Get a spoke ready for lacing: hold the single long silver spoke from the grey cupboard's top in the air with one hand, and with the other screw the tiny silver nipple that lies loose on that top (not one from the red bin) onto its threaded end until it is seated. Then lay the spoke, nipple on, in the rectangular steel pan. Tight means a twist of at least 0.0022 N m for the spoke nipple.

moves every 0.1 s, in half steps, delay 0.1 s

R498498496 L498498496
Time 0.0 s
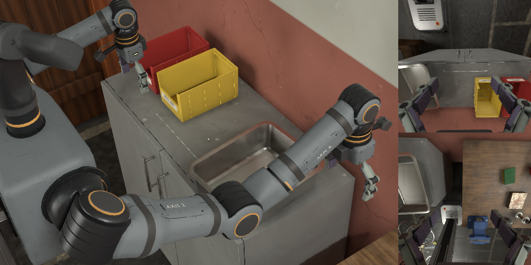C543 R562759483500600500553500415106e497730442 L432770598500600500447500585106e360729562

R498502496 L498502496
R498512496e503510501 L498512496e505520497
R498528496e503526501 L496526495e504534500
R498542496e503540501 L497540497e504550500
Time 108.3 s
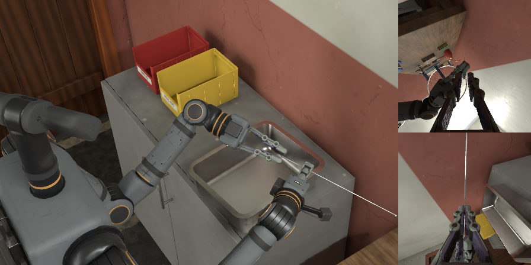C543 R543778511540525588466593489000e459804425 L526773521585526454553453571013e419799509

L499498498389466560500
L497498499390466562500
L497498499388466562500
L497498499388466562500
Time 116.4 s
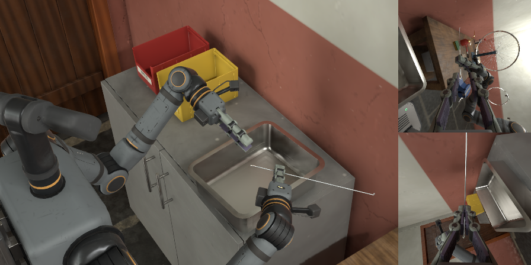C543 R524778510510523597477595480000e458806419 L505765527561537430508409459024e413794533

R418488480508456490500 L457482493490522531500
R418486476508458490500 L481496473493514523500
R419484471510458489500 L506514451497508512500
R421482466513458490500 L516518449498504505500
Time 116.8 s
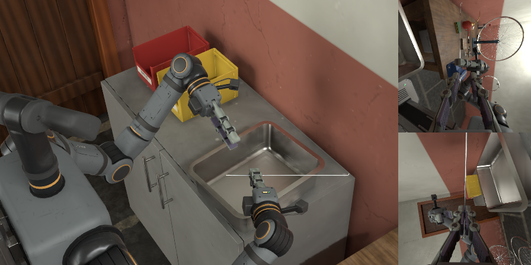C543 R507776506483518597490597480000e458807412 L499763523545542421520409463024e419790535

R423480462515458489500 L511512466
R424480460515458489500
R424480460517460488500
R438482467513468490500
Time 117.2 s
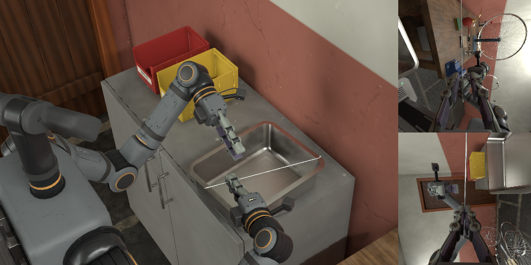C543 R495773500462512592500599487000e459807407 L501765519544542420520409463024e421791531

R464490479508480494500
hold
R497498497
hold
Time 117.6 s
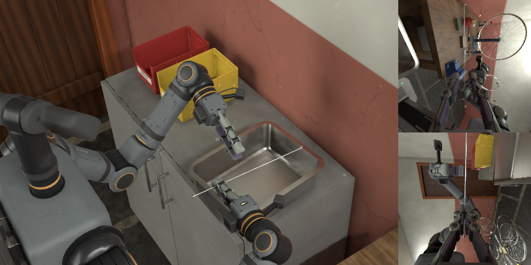C543 R489772496452509587504600492000e459807405 L501765519544542420520409463024e421791531

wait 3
R497498499
hold
hold
L507506486500500500492
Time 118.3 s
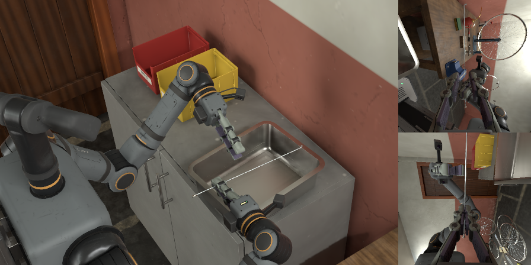C543 R489772497452509587504600492000e459807405 L501765519544542420520409463024e421791531

L513512472
L519516460500502500500
L518516459
L519516460502502499500
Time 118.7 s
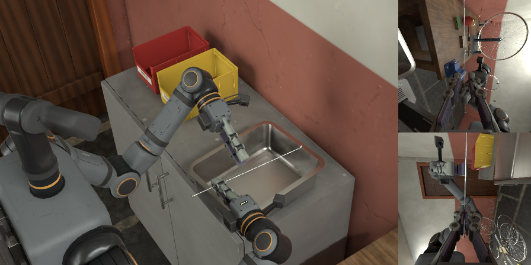C543 R489772496452509587504600492000e459807405 L504768513543542420520409463016e424792525

L516516464
L511510475
hold
hold
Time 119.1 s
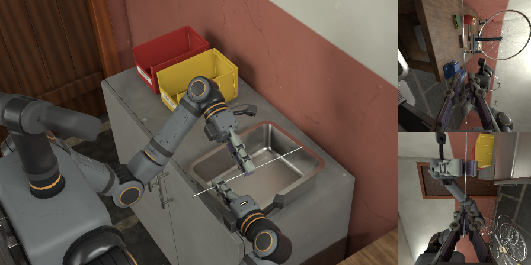C543 R489772496452509587504600492000e459807405 L507770509543542420519409463016e426793519

L496498502500500500484
hold
hold
hold
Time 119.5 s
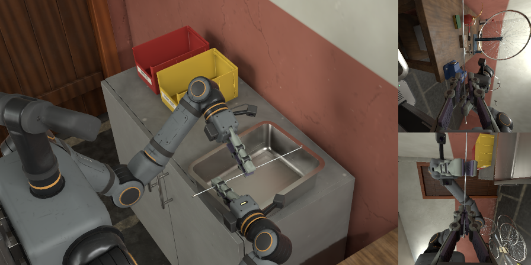C543 R489772497452509587504600492000e459807405 L507770509542542420520409463009e426793519

hold
hold
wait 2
R498500501500500500518
hold
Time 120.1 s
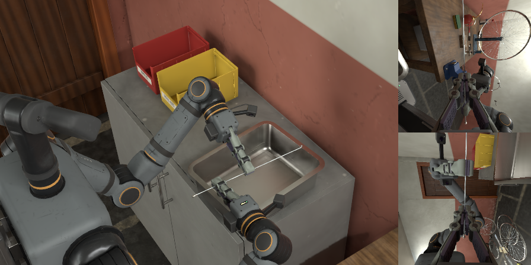C543 R489772496452509587504600492000e459807405 L507770509542542420520409463000e426793519

hold
R497498499
hold
hold
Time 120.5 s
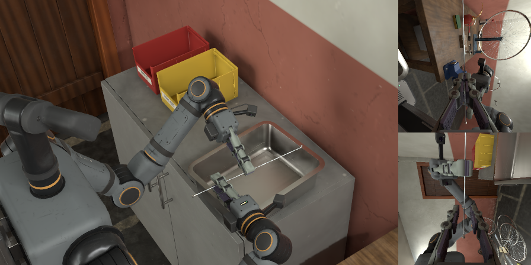C543 R489772497452509587504600492024e459807405 L507770509542542420520409463000e426793519

R507496481
R522492452
R537490426 L503504503503498503500
R543486412 L511514510508494507500
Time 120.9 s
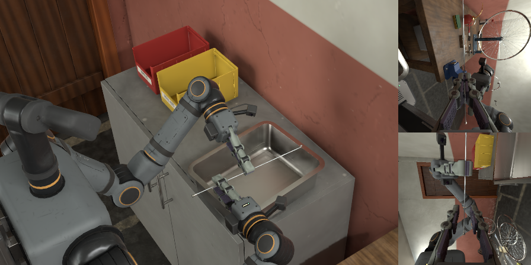C543 R492771492452509587504600492024e466803392 L506771509543542420520409463000e426793519

R545480411 L522530523513486514500
R544476414 L530546541516478521500
R534478434 L532556556521472528500
R518486463 L532562565524468533500
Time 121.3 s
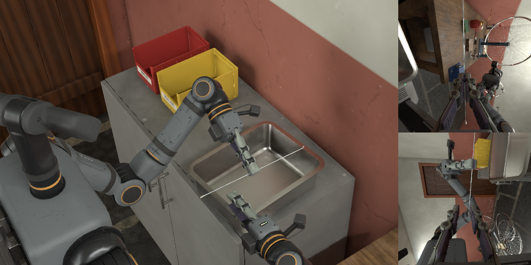C543 R501768475452510587504600492024e477785366 L511777514545553428532415458000e428791520

L526564567525466535500
R497498499 L521562570527466534500
L515558570527466534500
L510552570528466533500
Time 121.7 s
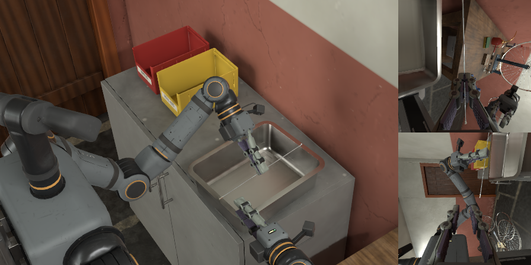C543 R502767473452509587504600492024e477783364 L516788525544570443556429456000e430788521

L504548571528466533500
L498542572530466532500
L490538570530468532500
L486534570529468531500
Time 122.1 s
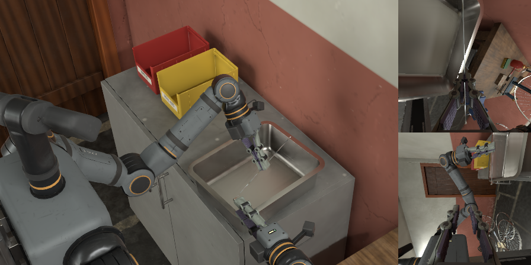C543 R502767473452509587504600492024e477783364 L517797538536586465578451460000e434785522

L482530570529470531500
L480524571529470531500
L480516557524476524500
L488506532516486515500
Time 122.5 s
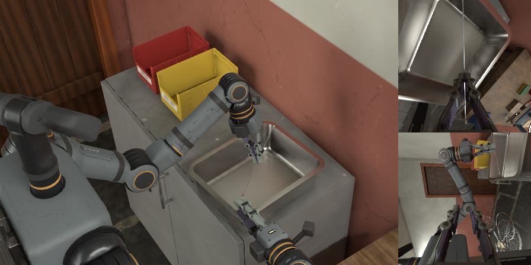C543 R502767473452509587504600492024e477783364 L515804551522597487592475470000e437781522

hold
hold
hold
L496498500
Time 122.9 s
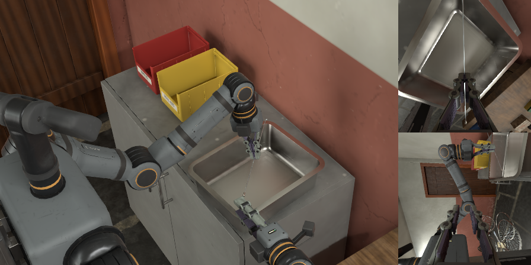C543 R502767473452509587504600492024e477783364 L514805555516599495595483474000e438780522

hold
hold
L497524503
L498550505
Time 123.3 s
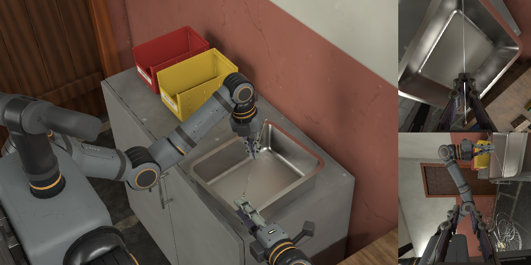C543 R502767473452509587504600492024e477783364 L513805555516599495595483474000e438780522

L498568505
L497570503
L496568502501498497500
L496568500
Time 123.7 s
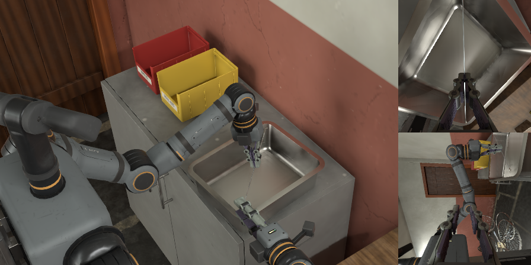C543 R502767473452509587504600492024e477783364 L514816556516599495595483474000e436783522

L496566500
L496562500
L498552501
L498544501
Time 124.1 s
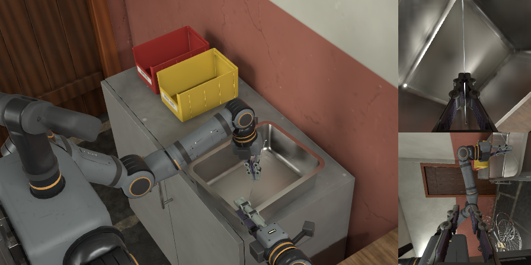C543 R502767473452509587504600492024e477783364 L513830556517599495595483475000e433786520

L498534501
L496526500
L496520500
L496520500
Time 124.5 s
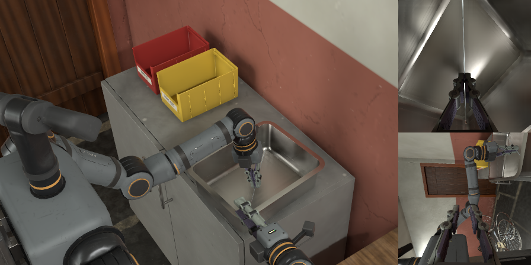C543 R502767473452509587504600492024e477783364 L513837556517598495595483475000e432787520

L498512501
hold
hold
hold
